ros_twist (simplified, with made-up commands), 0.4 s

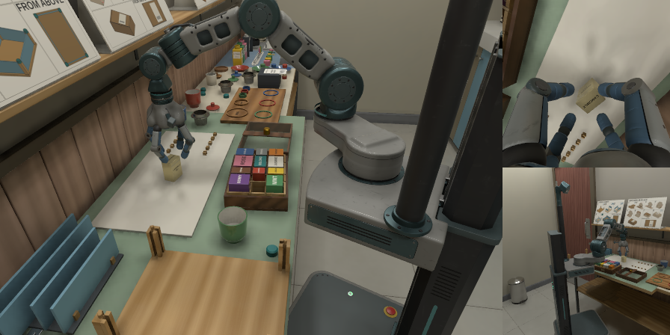R 600 148 103, 0 -1 -100, 98 18 -1, 60, tips 0 -40 157, 40 0 157, 0 40 157, -40 0 157. Base. Camera -86 760 600, 47 -70 -54, -84 -54 -2

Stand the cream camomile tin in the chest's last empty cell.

twist: {linear: {x: 0.015, y: 0.003, z: -0.001}, angular: {x: 0.02, y: 0.01, z: -0.02}}
gripper: {position: 0.061}
thumb: {thumb_x: 0.000, thumb_y: 0.000, thumb_z: 0.000}
index: {index_x: 0.000, index_y: 0.000, index_z: 0.000}
middle: {middle_x: 0.000, middle_y: 0.000, middle_z: 0.000}
ring: {ring_x: 0.000, ring_y: 0.000, ring_z: 0.000}
cmd_vel: {linear: {x: 0.000, y: 0.000}, angular: {z: 0.000}}
